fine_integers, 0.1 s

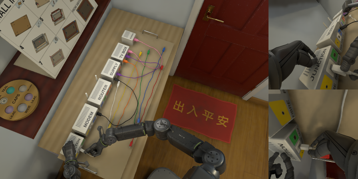R 612 135 48, 41 91 -6, -17 1 -99, 5, tips 13 26 105, 13 51 106, 5 36 62, -8 34 56, -18 32 50. L 692 157 88, 41 -25 -88, -75 46 -48, 0, tips 14 -35 101, 13 -51 105, 6 -37 62, -8 -34 55, -18 -33 50. Base. Camera 295 129 1397, 25 -33 -91, -76 -65 3
61177,13510,4792,-15701,4665,-2059,468,1251,2640,10458,1292,5124,10598,542,3612,6243,-828,3382,5604,-1775,3240,4968,69249,15666,8759,-13863,24656,-6293,0,1430,-3536,10132,1307,-5073,10497,562,-3682,6227,-805,-3352,5543,-1793,-3284,5041,0,0,0

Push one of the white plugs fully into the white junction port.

61287,13630,4572,-15703,4680,-2044,0,1251,3140,10458,1392,4424,10598,539,3616,6257,-832,3382,5644,-1749,3241,4970,69222,15536,7177,-13878,24738,-6166,3340,1521,256,10530,1270,-5074,10491,557,-3692,6173,-808,-3344,5541,-1776,-3287,5050,0,-19,3
